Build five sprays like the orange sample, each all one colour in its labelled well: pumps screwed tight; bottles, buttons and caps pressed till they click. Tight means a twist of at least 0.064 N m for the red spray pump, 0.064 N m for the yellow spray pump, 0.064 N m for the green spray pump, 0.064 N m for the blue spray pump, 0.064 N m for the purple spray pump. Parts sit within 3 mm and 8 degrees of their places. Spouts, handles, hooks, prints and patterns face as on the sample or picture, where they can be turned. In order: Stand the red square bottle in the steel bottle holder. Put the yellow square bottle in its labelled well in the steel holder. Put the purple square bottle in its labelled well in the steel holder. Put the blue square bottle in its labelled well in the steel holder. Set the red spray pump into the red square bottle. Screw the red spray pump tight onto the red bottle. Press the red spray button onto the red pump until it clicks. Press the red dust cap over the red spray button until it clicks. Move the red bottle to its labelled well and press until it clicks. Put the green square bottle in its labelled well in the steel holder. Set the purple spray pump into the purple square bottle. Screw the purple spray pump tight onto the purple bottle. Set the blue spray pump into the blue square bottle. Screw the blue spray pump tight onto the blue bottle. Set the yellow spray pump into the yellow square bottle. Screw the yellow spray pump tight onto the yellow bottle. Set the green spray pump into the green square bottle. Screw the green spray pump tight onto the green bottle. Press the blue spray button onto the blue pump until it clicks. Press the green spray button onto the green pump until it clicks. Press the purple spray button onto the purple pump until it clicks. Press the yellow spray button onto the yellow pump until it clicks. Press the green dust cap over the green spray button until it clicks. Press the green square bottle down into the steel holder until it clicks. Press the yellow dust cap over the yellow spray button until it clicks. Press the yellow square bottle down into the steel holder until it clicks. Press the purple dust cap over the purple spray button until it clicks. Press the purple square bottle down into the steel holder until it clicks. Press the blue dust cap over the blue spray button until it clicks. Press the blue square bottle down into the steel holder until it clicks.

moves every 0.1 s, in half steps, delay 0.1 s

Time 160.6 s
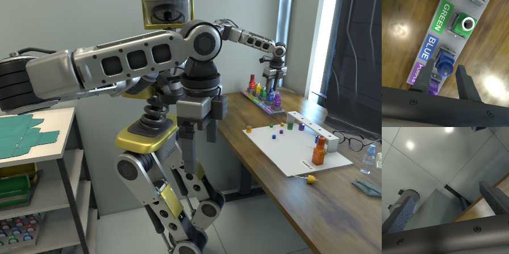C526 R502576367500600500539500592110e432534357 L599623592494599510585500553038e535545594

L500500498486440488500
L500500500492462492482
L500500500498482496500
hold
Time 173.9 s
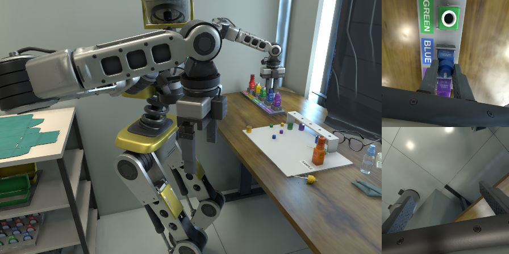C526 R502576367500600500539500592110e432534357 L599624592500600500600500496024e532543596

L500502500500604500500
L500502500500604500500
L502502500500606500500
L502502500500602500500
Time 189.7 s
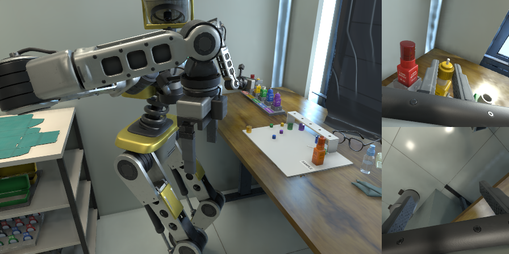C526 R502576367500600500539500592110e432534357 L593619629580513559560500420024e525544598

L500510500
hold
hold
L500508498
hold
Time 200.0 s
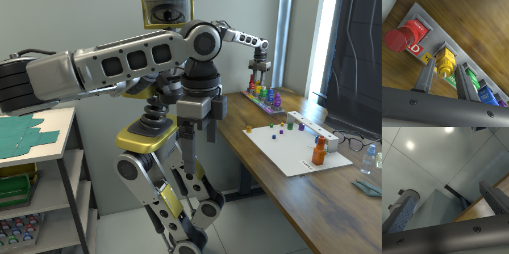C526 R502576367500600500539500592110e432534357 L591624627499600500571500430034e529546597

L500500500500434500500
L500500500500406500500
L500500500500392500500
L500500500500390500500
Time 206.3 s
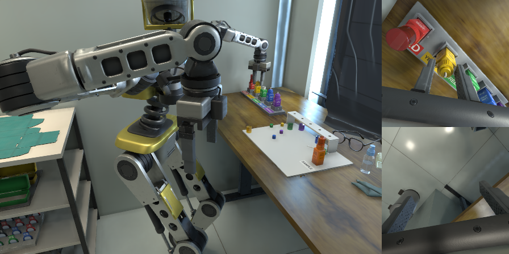C526 R502576367500600500539500592110e432534357 L591624627499600500574501433034e529546597

L500500500500424500500
L500500500500400500500
L500500500500392500500
L500500500500392500500
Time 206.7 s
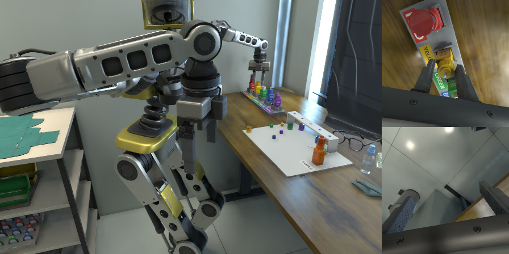C526 R502576367500600500539500592110e432534357 L590624627499600500598501479034e530546596

L500500500500392500500
L500500500500390500500
L502500500500390500500
L500500500502392500500
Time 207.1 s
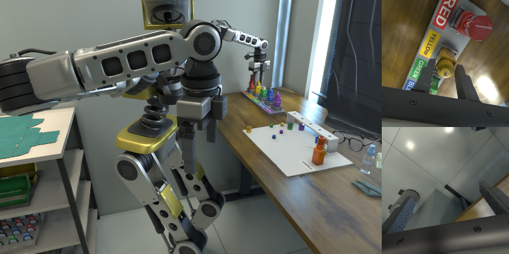C526 R502576367500600500539500592110e432534357 L591624627500600499582501557034e530546596

L500500500502392500500
L500500502500390500500
L500500500500390500500
L500500500500390500500
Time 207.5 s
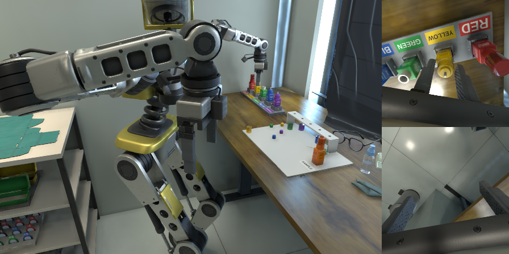C526 R502576367500600500539500592110e432534357 L591624627500600500515500599034e530545596

L500500500500390500500e496504502
L500500500500392500500
L500500500500392500500
L500500500500390500500
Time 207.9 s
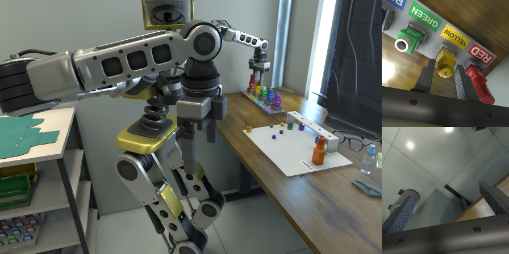C526 R502576367500600500539500592110e432535357 L591624627500600500438500578034e530546596

L500500500500390500500
L500500500500404500500
L500500500500432500500
L500498498500462500500
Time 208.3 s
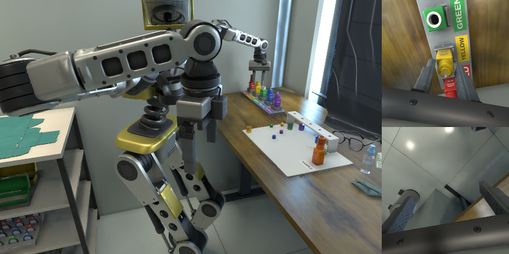C526 R502576367500600500539500592110e432535357 L591624627500600500401500511034e530545596

L500500500500484500500
hold
hold
L500500500500502500486
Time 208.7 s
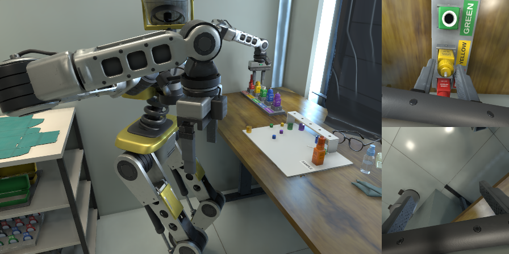C526 R502576367500600500539500592110e432535357 L591624627500600500400500493034e530545596

hold
hold
hold
L500500500500516500500
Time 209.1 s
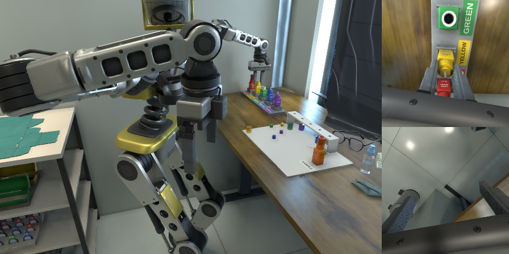C526 R502576367500600500539500592110e432535357 L591624627500600500400500494024e530545596

L500502500500556500500
L498502500500590500500
L498502500500602500500
L500502500500604500500
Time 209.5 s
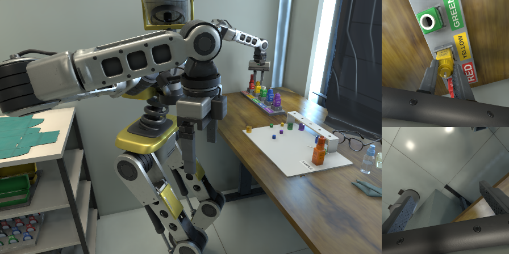C526 R502576367500600500539500592110e432535357 L591624627500600500408500540024e530545596

L500502500500604502500
L500502500500606502500
L500502500500606500500
L498502500500604500500
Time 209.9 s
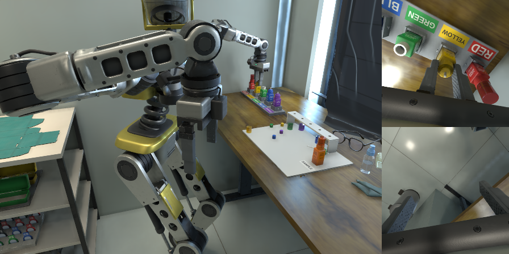C526 R502576367500600500539500592110e432535357 L591624627500600500464500593024e530545596

L500502500500604500500
L500502500500606500500
L500502500500606500500e498506502
L500502502500604500500
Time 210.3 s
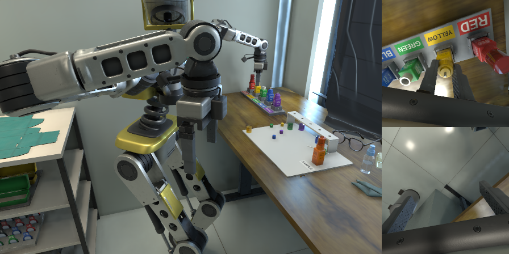C526 R502576367500600500539500592110e432535357 L591624627500600499541501591024e530545596

L500502502500604500500
L500502500500604500500
L500502500502604498500
L500502500500606498500
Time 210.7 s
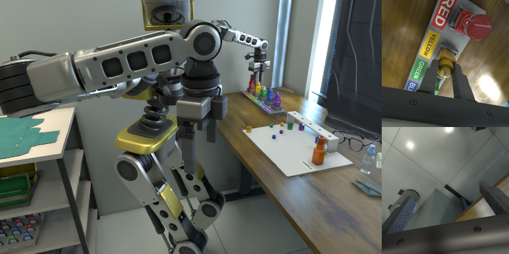C526 R502576367500600500539500592110e432535357 L590624627499600500593501536024e530546596

L502502502500606500500
L502502500500604500500
L502502500500606500500
L500502500500590500500
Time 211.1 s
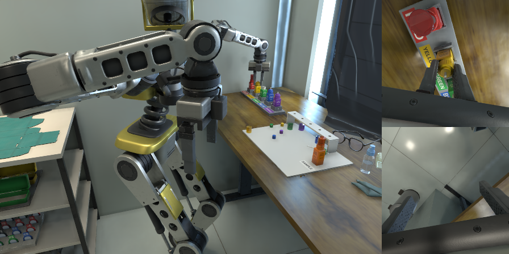C526 R502576367500600500539500592110e432535357 L590624627500600500592500460025e530546596

L500502500500550500500
hold
hold
L500502500500502500513
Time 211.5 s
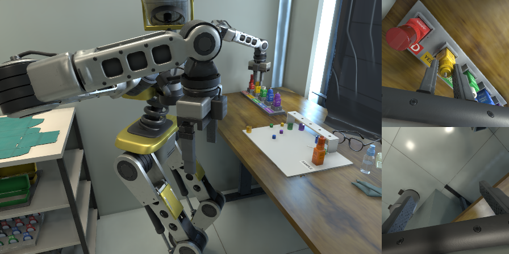C526 R502576367500600500539500592110e432535357 L590624627500600500575500434024e530546596

hold
hold
hold
L500472500
L502448494
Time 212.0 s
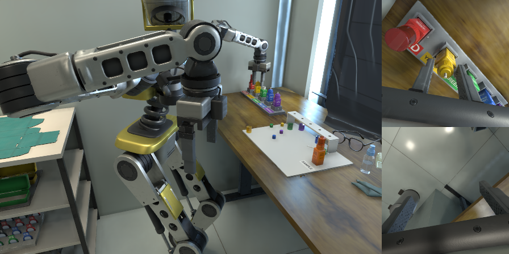C526 R502576367500600500539500592110e432535357 L590625627500600500574500433038e530546596

L505446462
L512458424
L517474396500502500500
L518492385500504500500
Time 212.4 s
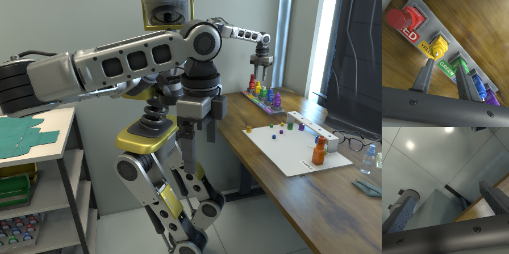C526 R502576367500600500539500592110e432535357 L592614619500600500574500433038e525543598

L518502379
L520504377498502500500
L520506377498504500500
L520506379
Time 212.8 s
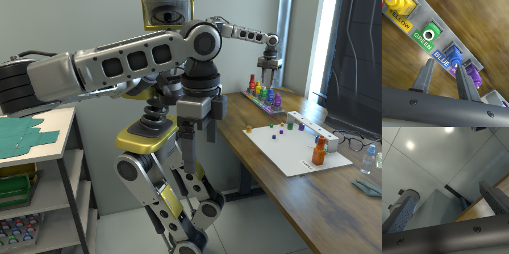C526 R502576367500600500539500592110e432535357 L596613593500600500573500431038e526543597

L520506379500502502500
L520506379500502502500
L520506379498504500500
L520506379
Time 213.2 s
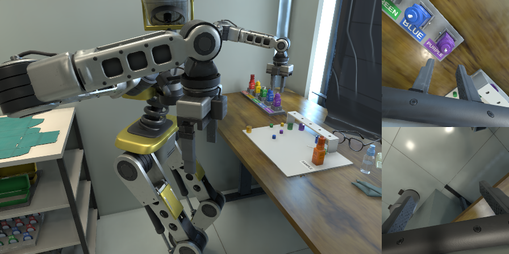C526 R502576367500600500539500592110e432535357 L601615566499600501571501430038e536547594

L520504377500502500500
L518506377500502500500e574526450
L520506379500504500500e570524444
L520506381
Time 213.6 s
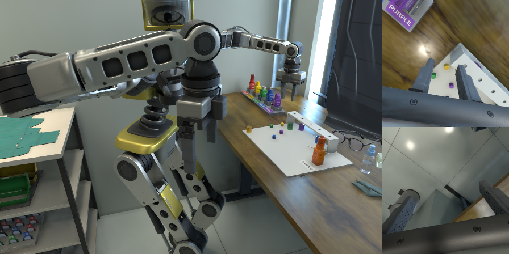C526 R502576367500600500539500592110e432535357 L605616539499600500570501428038e550554586

L518510379500502500500
L520510379498502500500
L520512379498504500500
L520516379500504500500
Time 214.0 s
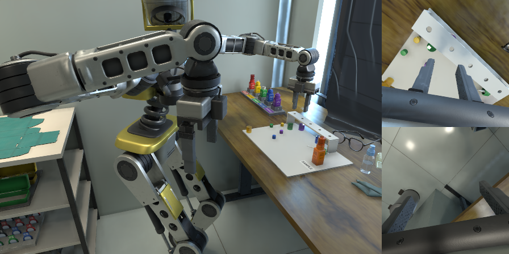C526 R502576367500600500539500592110e432535357 L610617513499600500568501427038e565560570

L518518379
L518518381500502500500
L517518392498504498500e527510403
L515518404e519504411
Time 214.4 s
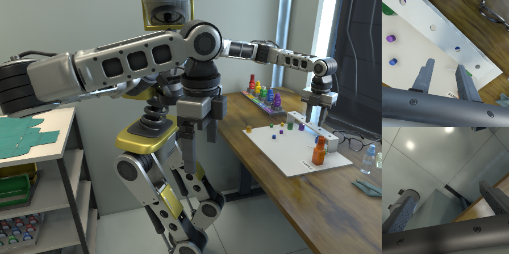C526 R502576367500600500539500592110e432535357 L614621487499600501567501425038e576565547

L512514426
L508510448500502500500
L505506474
hold
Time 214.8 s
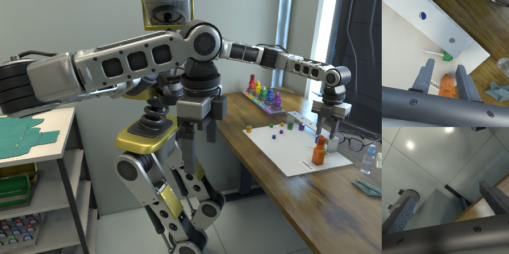C526 R502576367500600500539500592110e432535357 L617624470499600500565501424038e578566531

hold
hold
hold
L500518500
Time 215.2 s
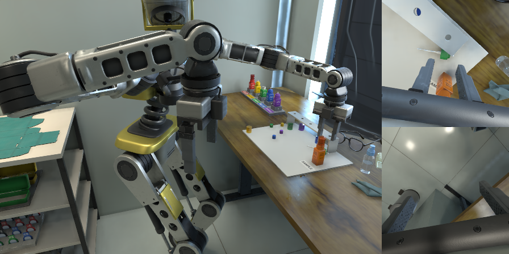C526 R502576367500600500539500592110e432535357 L617624469499600500565501424038e579566530

L502536500500502500500
L500548500
L500546500
L500542502502500500500
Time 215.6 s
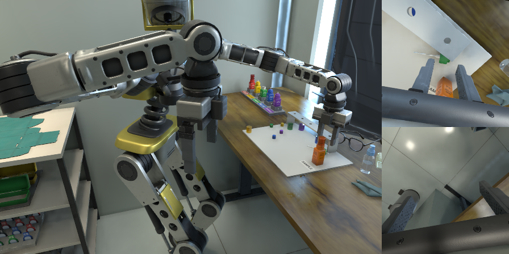C526 R502576367500600500539500592110e432535357 L617631469499600500564501423038e578569529

L500532500
L500518500
hold
L500500500
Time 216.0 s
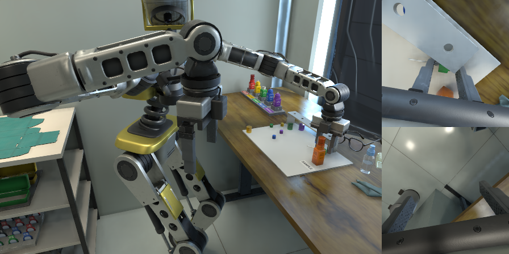C526 R502576367500600500539500592110e432535357 L617638469499600501564501423038e577572527

L500500500500500500463
hold
hold
hold
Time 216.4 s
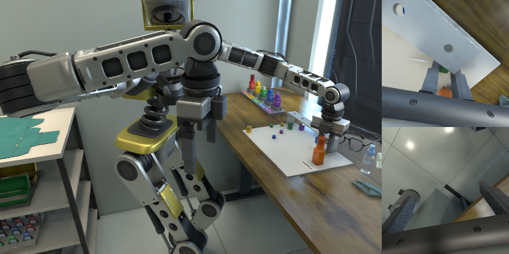C526 R502576367500600500539500592110e432535357 L617638469499600501564501423020e577572527

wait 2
L498482500
L496464504498502500500
L481462521498514500500
L465472541500526500500
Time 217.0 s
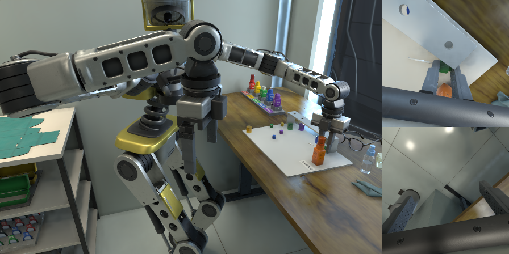C526 R502576367500600500539500592110e432535357 L617634469499600501564501423020e577570529

L446484560500538500500e491488584
L434496574500546500500e483488596
L434508574500548500500
L440516566500544502500
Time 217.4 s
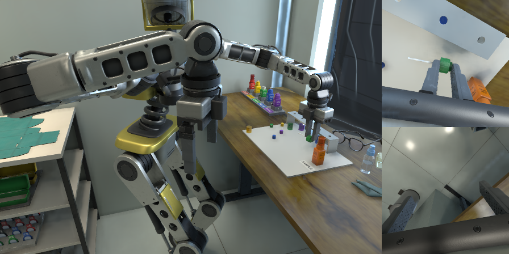C526 R502576367500600500539500592110e432535357 L606630481501600500541500409020e575568546

L456524547500530502500
L475528527500518502500
L490528512
L498524504500502500500
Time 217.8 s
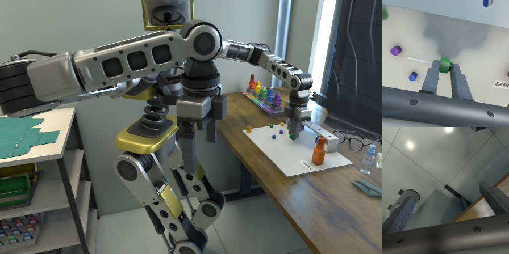C526 R502575367500600500539500592110e432535357 L596635492500600500518500402020e570568558

L500516500
L500506500
hold
hold
L500500500500500500514
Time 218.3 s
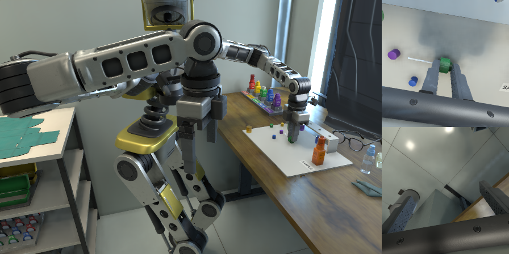C526 R502576367500600500539500592110e432535357 L596638492500600500517500401020e570569558

hold
hold
hold
L500490500
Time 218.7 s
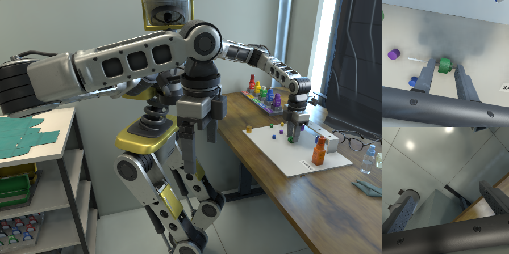C526 R502576367500600500539500592110e432535357 L596638492500600500517500401034e570569558

L500470500
L502454498500490496507
L506452494502472488500
L508464488507454480500
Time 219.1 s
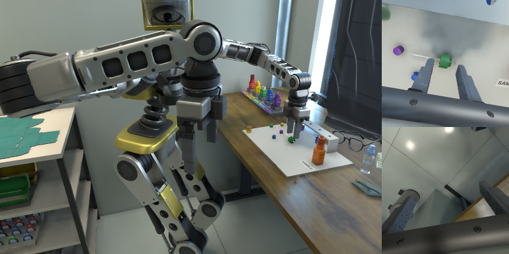C526 R502576367500600500539500592110e432535357 L596633492501600500520500402041e570567559

L508482486511438476500
L508496486517430475500
L506504488521428475500e522510437
L506506490523428477500
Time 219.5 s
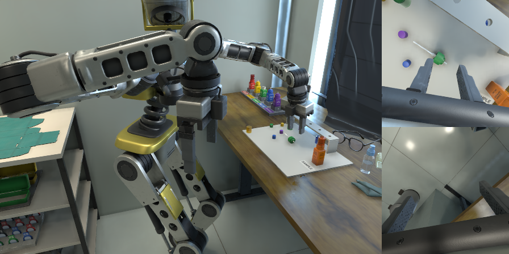C526 R502576367500600500539500592110e432535357 L598628490515598512559501419041e573568553

L504506490525428479500
L500506490528428485500e519496411
L496506490530428489500e519472407
L496502490530432491500e515460404
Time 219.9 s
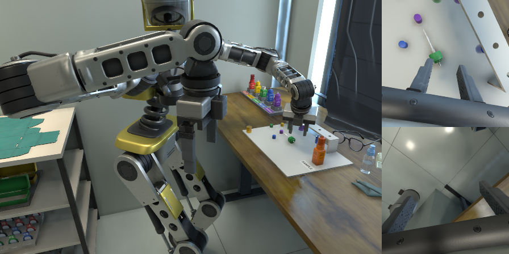C526 R502575367500600500539500592110e432535357 L598629487516590540592501461041e577569536

L494502492528438495500e507466410
L496500492522448499500e498478430
L496500492516462501500e494488450
L496502496510478500500e495494470
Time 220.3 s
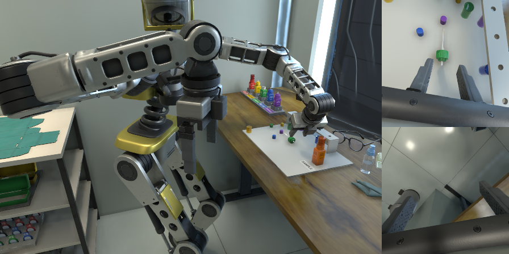C526 R502576367500600500539500592110e432535357 L598629485495579561600500507041e579562517

L498502498
L500500500500498500500
hold
hold
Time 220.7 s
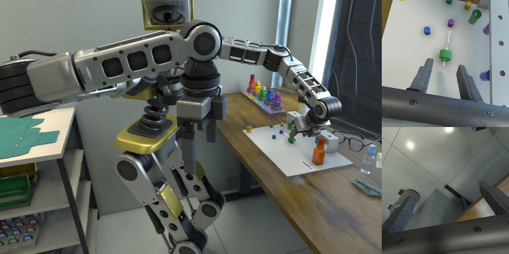C526 R502576367500600500539500592110e432535357 L597629485489577563598500517041e578562513

hold
hold
L502500500
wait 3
L498516512e502496506
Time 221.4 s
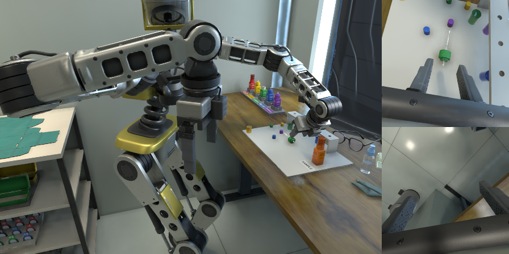C526 R502576367500600500539500592110e432535357 L597629485489577563598500517041e578562513

L495530524e504496510
L495536530e501504520
L493538530e499512524
L493538528e499516518
